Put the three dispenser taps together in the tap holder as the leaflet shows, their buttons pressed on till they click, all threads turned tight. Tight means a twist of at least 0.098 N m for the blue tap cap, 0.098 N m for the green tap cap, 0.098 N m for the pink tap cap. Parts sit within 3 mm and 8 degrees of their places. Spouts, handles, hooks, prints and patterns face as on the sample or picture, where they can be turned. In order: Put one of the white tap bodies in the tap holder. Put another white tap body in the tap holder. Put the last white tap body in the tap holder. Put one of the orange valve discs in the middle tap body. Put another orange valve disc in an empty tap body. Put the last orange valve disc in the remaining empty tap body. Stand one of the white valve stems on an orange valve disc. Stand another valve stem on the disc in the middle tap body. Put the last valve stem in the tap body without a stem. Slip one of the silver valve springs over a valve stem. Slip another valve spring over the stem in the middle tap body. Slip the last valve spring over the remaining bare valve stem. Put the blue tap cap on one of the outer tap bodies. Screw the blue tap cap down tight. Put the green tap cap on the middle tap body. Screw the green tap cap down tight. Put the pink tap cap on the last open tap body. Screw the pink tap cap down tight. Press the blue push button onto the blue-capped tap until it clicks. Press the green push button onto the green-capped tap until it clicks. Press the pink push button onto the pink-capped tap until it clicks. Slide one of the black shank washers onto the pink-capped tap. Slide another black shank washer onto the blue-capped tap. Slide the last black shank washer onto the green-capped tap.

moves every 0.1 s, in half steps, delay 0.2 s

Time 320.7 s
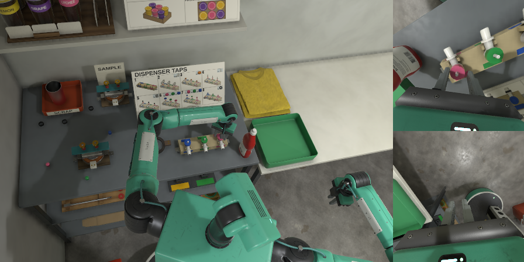C558 R683818371500600500501500400017e700755279 L566842459498600500402498520041e480772427

L498498498502392500500
L498498498502392500500
L498498498500392500500
L498498500500392500500
L498498500500392500500
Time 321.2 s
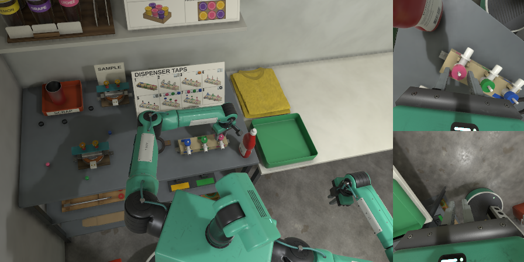C558 R683818371500600500501500400017e700755279 L566842459499600500429499430041e479775427

L498498498500392500500
L498498498500392500500
L498498498502392500500
L496500500502390500500
L498498500500390500500
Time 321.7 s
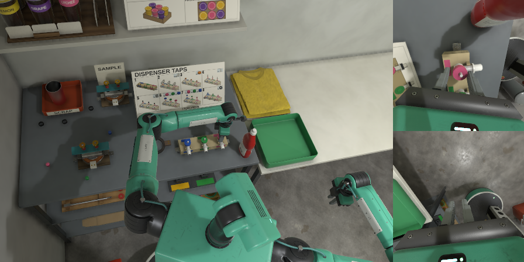C558 R683818371500600500501500400017e700755279 L566842459500600499518499402041e479778426

L498498498500392500500
L498498498500394500500
L498498498500392500500
L498498500500392500500e505524492
L498498500502392500500
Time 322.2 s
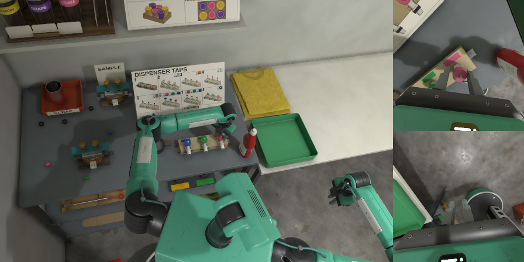C558 R683818371500600500501500400017e700755279 L566842459500600500592500460041e479781425

L496500498500392500500
L498498498500392500500
L498498498500392500500
L498498500500392500500
L496498500500392500500
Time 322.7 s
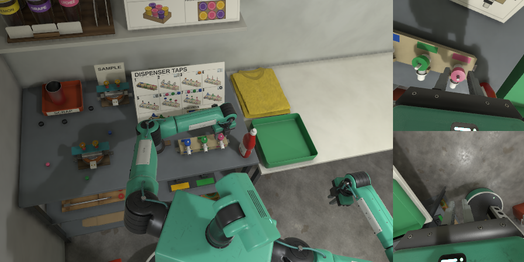C558 R683818371500600500501500400017e700755279 L566842459500600501584499554041e479787423

L496500498500396500496
L498498498500414500500
L498498498500436500500
L498498500500466500500
L498498500500488500500
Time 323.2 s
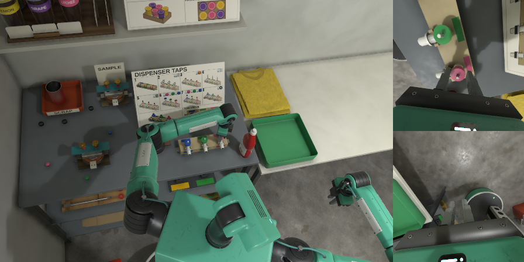C558 R683818371500600500501500400017e700755279 L566842459500600501512499599037e480791421

hold
L496498498500500500496
hold
hold
L498498498500500500495
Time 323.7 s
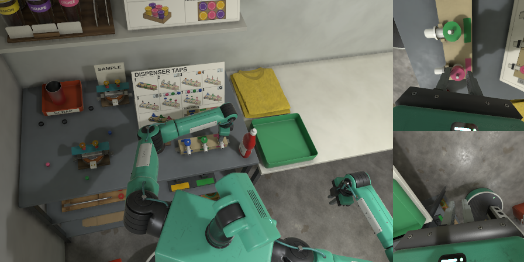C558 R683818371500600500501500400017e700755279 L565842459499600501502499600034e480791421

hold
hold
hold
L498500500500514500500
L498500500500536500500
L498502498500562500500
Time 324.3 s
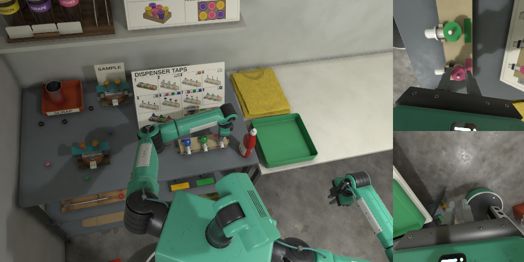C558 R683818371500600500501500400017e700755279 L566842459499600501503499600033e480791421

L498504498500580498500
L498502498500592498500
L496502498500596500500
L496502498500596500500
L496502498500594500500
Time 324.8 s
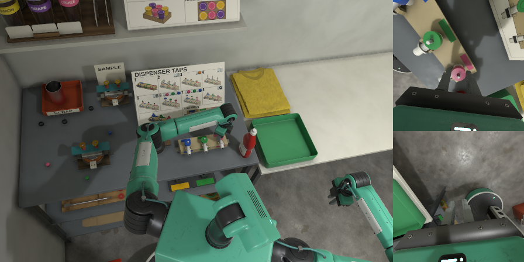C558 R683818371500600500501500400017e700755279 L566842459500600501563499578033e479787423

L496502498500594500500
L496502498500596500500
L496502498500596500500
L496502498500596500500
L496502498500596500500
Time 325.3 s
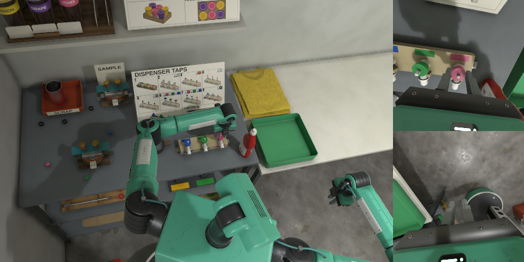C558 R683818371500600500501500400017e700755279 L566842459501600500600499503033e479783424

L496502498500596500500
L496502498500594500500
L496502500500594500500
L496502500500596500500
L496502498500596500500
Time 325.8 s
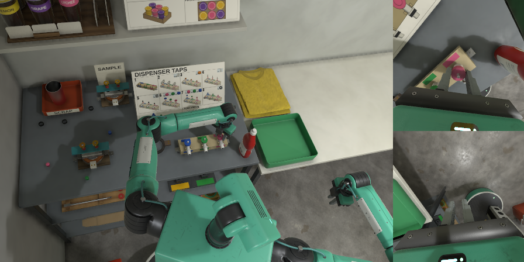C558 R683818371500600500501500400017e700755279 L566842459500600500567500426033e479779425

L496502498500596500500
L496502498500596500500
L496502500500596498500
L496502500500594500500
L496502500500594500500
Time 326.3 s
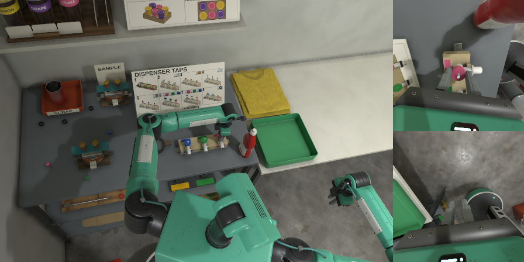C558 R683818371500600500501500400017e700755279 L566843459500600500487499401033e479776426

L496502498500596500500
L496502498500596500500
L496502500500596500500
L496502500500596500500
L496502500500594500500
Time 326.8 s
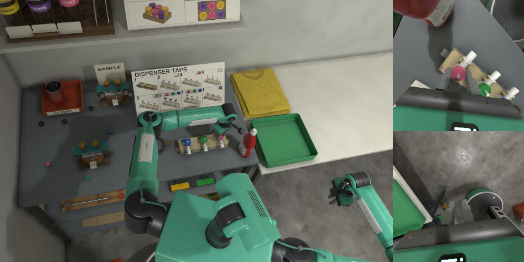C558 R683818371500600500501500400017e700755279 L566843459499600500416499445033e480774427

L496502500500594500500
L496502500500596500500
L498502500500596500500
L498502500500596500500
L498502500500586500500
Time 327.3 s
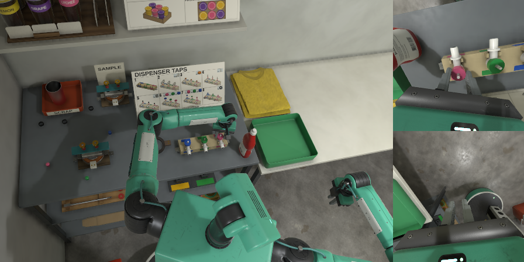C558 R683818371500600500501500400017e700755279 L565843459499600500404499528033e480771428

L496502500500568500500
L496502498500544500500
L496502498500520500500
hold
hold
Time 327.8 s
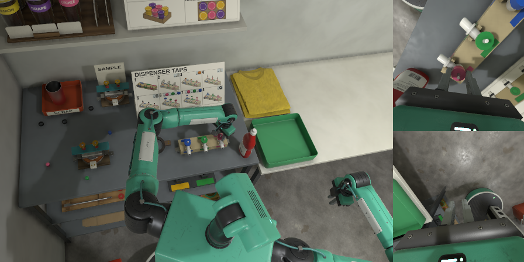C558 R683818371500600500501500400017e700755279 L566843459499600501437498578033e480770428

L498498498500500500500
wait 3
L498498500500500500510
L498498500500500500508
hold
L496498498
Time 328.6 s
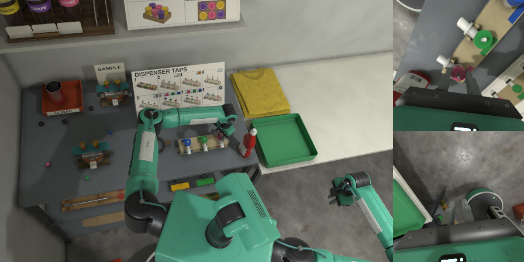C558 R683818371500600500501500400017e700755279 L566843459499600501438498579043e480770428

L496498498500496498500
L496498498500476500500
L498500498500452500500
L498500498500424500500
L496498500500404500500
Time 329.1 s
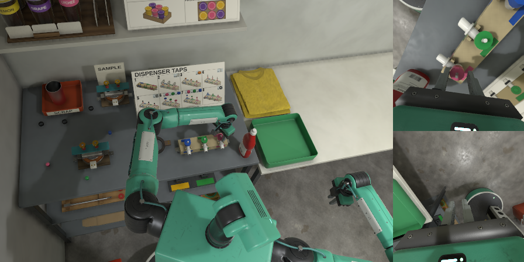C558 R683818371500600500501500400017e700755279 L565843459499600501429498571041e480770428

L496498500500394500500
L498498498500390500500
L498498498500390500500
L498498498500390500500
L498498498500390500500
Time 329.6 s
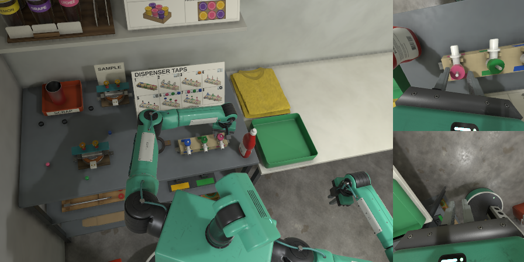C558 R683818371500600500501500400017e700755279 L566843459499600500401499490041e480773427

L498498500500390500500
L496500500500390500500
L496500498500390500500
L498498498502390500500
L498498498502390500500
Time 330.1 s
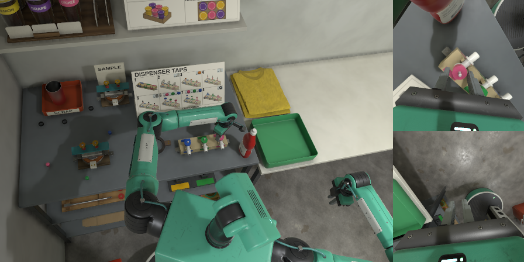C558 R683818371500600500501500400017e700755279 L565843459499600499455499411041e479776426

L498498498500390500500
L498498498500390500500
L498498500500392500500
L498498500500392500500
L498498500500390500500
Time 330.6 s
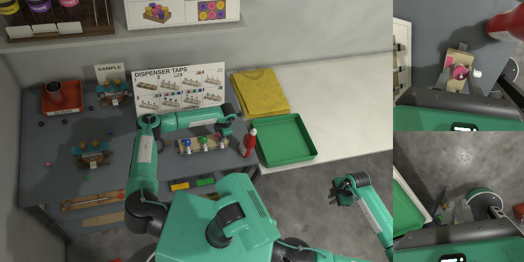C558 R683818371500600500501500400017e700755279 L566843459500600500550500413041e479779426

L498498498500390500500
L498498498500390500500
L498498498500390500500
L498498498500390500500e507524493
L498500498500390500500
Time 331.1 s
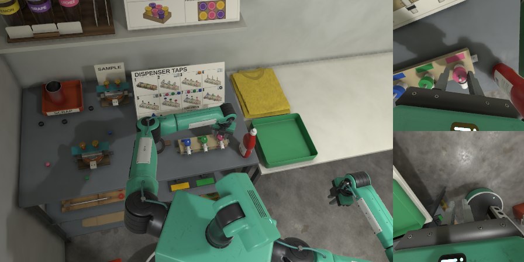C558 R683818371500600500501500400017e700755279 L566843459501600500600499494041e478783424

L496498500500390500500
L496498500500390500500
L496498500500390500500
L498498498500394502496
L498498498500410500500
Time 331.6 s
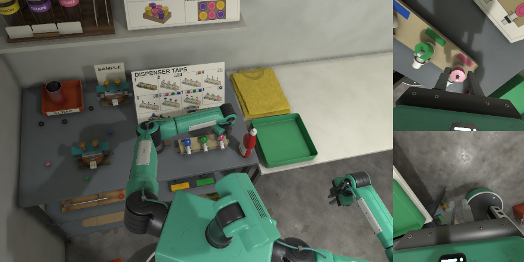C558 R683818371500600500501500400017e700755279 L565843459500600501559499581041e479788423

L498498500500432500500
L498498500500462500500
hold
hold
L498498498500500500497
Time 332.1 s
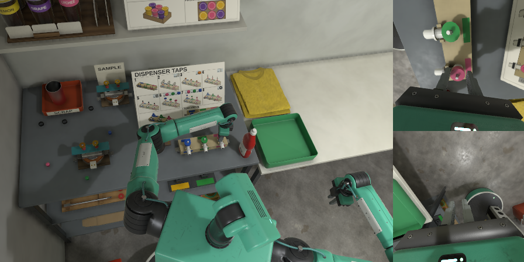C558 R683818371500600500501500400017e700755279 L566843459499600501502499600037e480791421

hold
hold
L496498498500502500495
hold
L496498500500500500495
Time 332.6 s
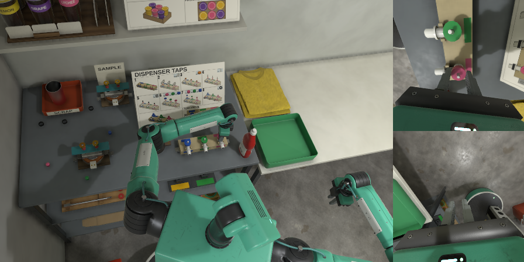C558 R683818371500600500501500400017e700755279 L566843459499600501502499600034e480791421

hold
hold
L498498498500502500500
L498500498500522498500
L498502498500546498500
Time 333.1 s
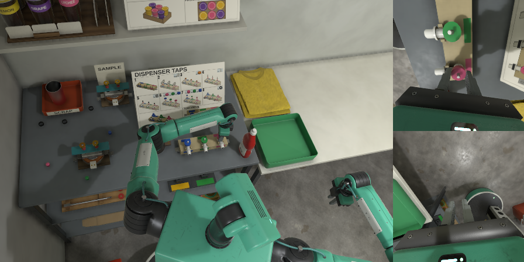C558 R683818371500600500501500400017e700755279 L566843459499600501503499600033e480791421

L496504500500570500500
L496504498500586500500
L496504498500594500500
L496502498500596500500
L496502498500596500500
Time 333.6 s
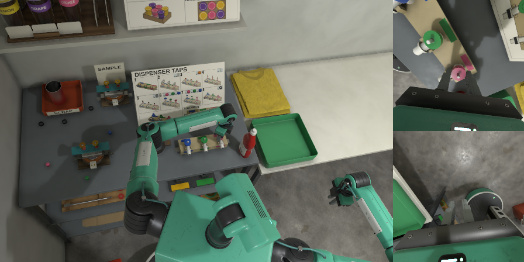C558 R683818371500600500501500400017e700755279 L566843459500600501561499579033e479788423

L496504498500596500500
L496502498500596500500
L496502500500596500500
L496502500500596500500
L496504498500596500500
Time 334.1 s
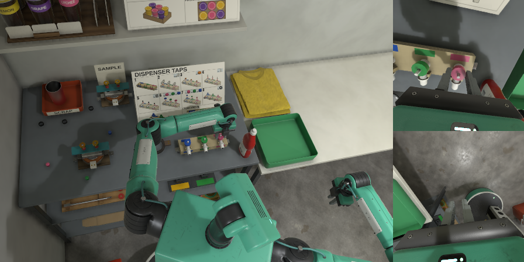C558 R683818371500600500501500400017e700755279 L566843459500600501600499505033e479783424

L496502498500596500500
L496502498500596500500
L496502500500596500500
L496502498500596500500
L496502498500596500500
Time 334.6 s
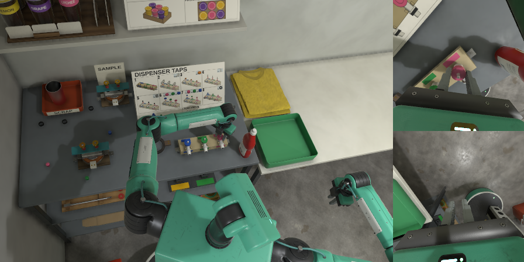C558 R683818371500600500501500400017e700755279 L566843459500600500569500427033e479780425

L496504498500596500500
L496502498500596500500
L496502498500596500500
L496502500500596500500
L496502500500596500500
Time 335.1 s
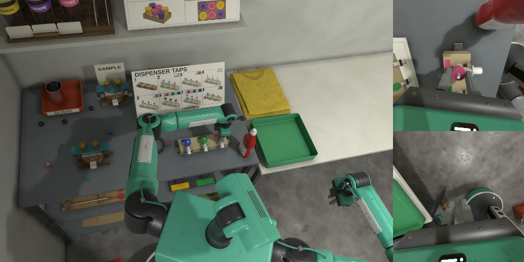C558 R683818371500600500501500400017e700755279 L566843459500600500489500401033e479777426

L496502498500596500500
L496502498500596500500
L496502498500596500500
L496502498500596500500
L496502498500596500500
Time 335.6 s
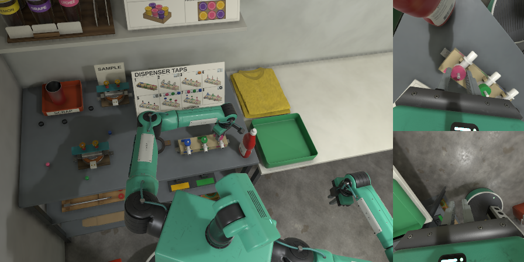C558 R683818371500600500501500400017e700755279 L566843459499600500417500443033e479774427

L496502500500596500500
L496502500500596500500
L498502498500596500500
L498502498500596500500
L498502498500594500500
